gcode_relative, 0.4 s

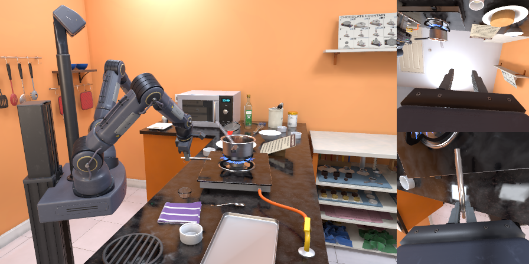R 477 35 974, 16 39 -91, -35 -84 -42, 12. L 422 467 1186, 84 -52 -16, 53 85 0, 42. Base. Camera 256 -1300 1430, 20 95 -24, 98 -21 -1

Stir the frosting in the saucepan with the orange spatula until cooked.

T1 G91 G1 X-0.3 Y0.4 Z0.1 A0.0 B0.0 C0.0 S0.0
T2 G91 G1 X-0.3 Y0.5 Z-0.1
M100 (base) 1.4 -0.3 -1.0
